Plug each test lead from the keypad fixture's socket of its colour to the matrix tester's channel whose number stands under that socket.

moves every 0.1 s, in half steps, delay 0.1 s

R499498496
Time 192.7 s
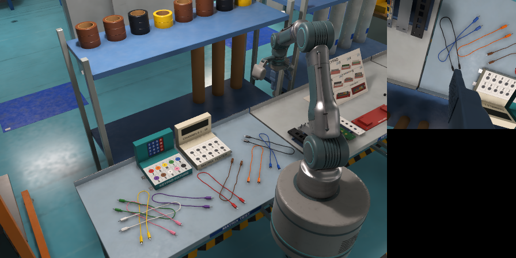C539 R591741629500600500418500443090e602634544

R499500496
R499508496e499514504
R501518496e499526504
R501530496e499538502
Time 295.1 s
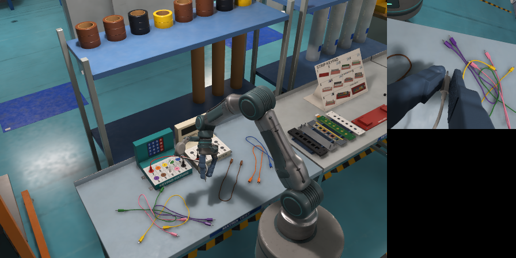C539 R502799538494584446407476473011e555684518

R530492625559506509500
R530500627559508509500
R529502629559510507500
R529504629558510505500
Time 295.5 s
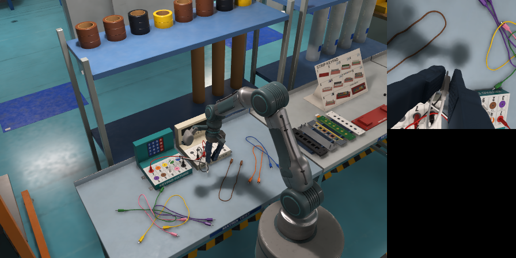C539 R508798564486598485407482470011e564678514

R528504627557510503500
R528504627555512502500
R528506625551512501500
R526512620544512501500
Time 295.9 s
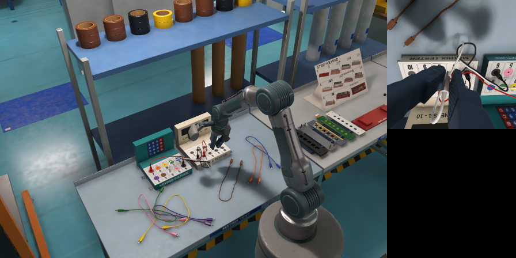C539 R514799591484596523404491472011e566678515

R520530592536510502500
R512546561527508500500
R506554527519504501500
R500554506513502500500
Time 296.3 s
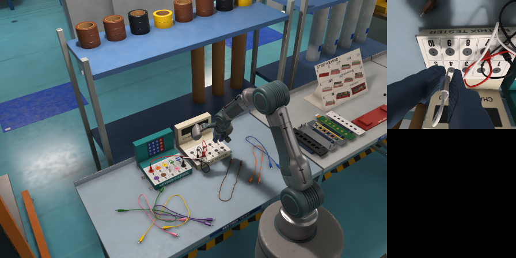C539 R517807606486590542403496476011e563683522

R499556496
R499554496
R499542498
R501524498
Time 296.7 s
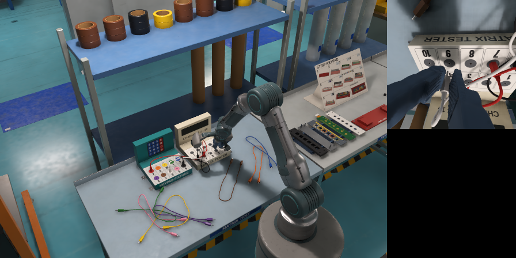C539 R517818606486588545403496476011e560688527

R501510496
hold
hold
hold
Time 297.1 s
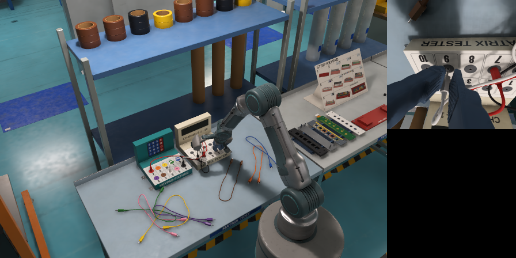C539 R516820606486588545403496476011e559688528

hold
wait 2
R501500498
hold
hold
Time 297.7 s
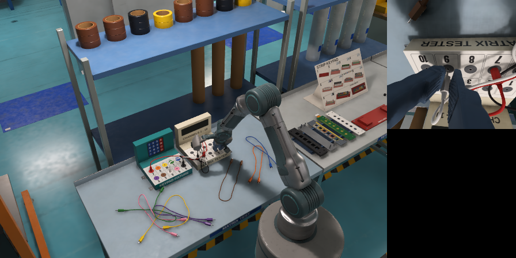C539 R516820606486588545403496476011e559688528

hold
R500498500502500501500
R501498502503500503500
R501500502
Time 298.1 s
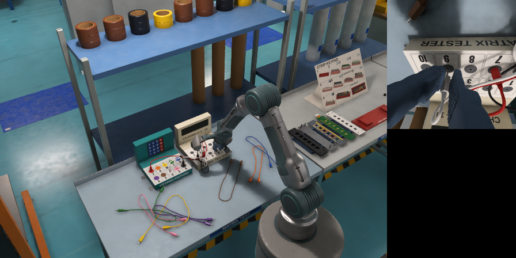C539 R516820606485588546403496476011e559688528

R502504499
R501506498
R501506496
R501504496
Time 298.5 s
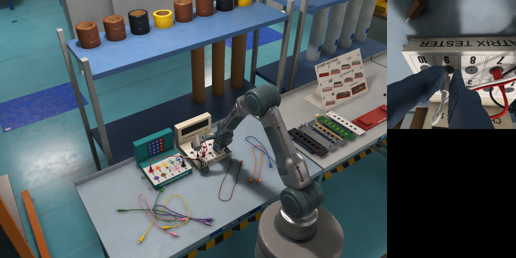C539 R516821607485588546403495476011e559689529

R501506498
R501506498
R501506498
hold
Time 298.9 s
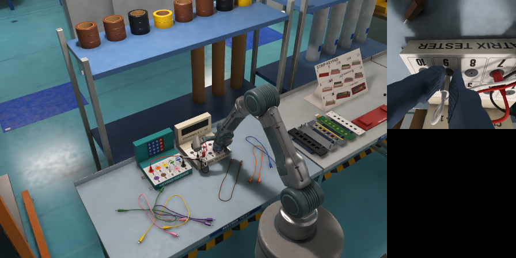C539 R516823607485587546403495476011e558690529

hold
hold
R501508498
R501516498
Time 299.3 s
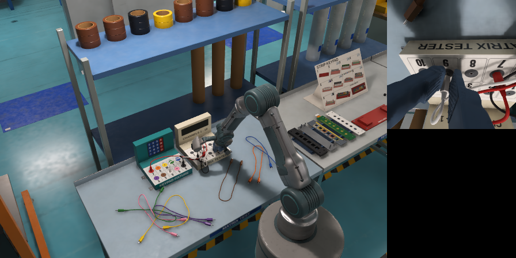C539 R516823607485587546403495476011e558690530

R501516498
R501510498500500500510
R501506498500500500505
R501500498
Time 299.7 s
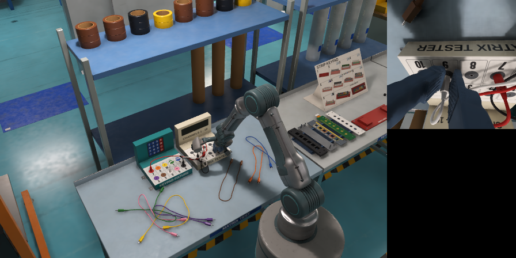C539 R516824607484587546403495476013e558691530

R504496499497500497500
R502496499493500496500
R502494499491502497500
R502494499489502497500
